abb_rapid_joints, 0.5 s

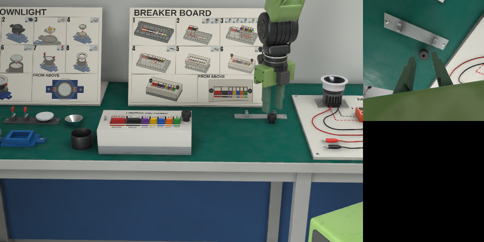R joints 13 54 102 -1 24 -20, 853 -180 34, 0 0 -100, 13 -99 0, 37. Torso joints 736. Base. Camera -427 755 744, 81 -41 -43, -45 -89 0
MoveAbsJ [12.8,54.1,102.1,-0.5,24.0,-19.7], vmax, fine, tool0;
g_MoveTo 37.3;
Set_torso [736.3];
Set_base [0.0,0.0,0.0];

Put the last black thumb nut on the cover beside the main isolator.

MoveAbsJ [12.8,55.6,102.4,0.1,21.7,-20.4], vmax, fine, tool0;
Set_base [-0.1,-0.1,0.0];
